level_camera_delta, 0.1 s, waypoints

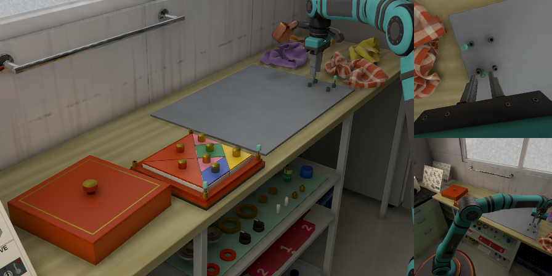R 382 642 1768, 0 100 0, -58 0 -81, 26. Base. Camera 1507, 0 46 89, 100 -1 0

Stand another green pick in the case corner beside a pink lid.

R500513500 B500499500
